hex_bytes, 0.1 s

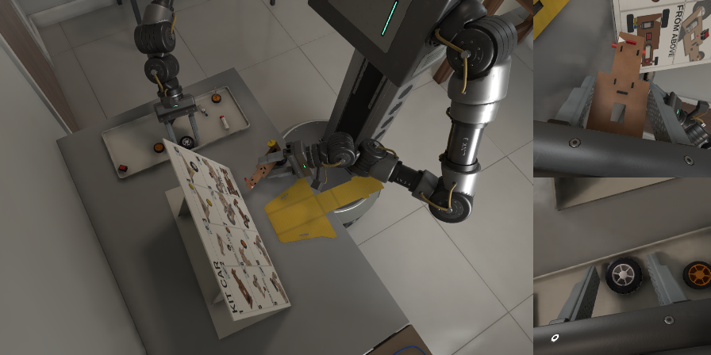R -176 1001 595, 27 74 -61, -92 0 -40, 55. L 60 981 500, -92 40 -8, -40 -90 15, 59. Base. Camera 1032, 5 90 43, 100 -6 0

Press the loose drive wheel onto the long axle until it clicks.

7ED8018127FD8008098058008008008008008007C4800800800
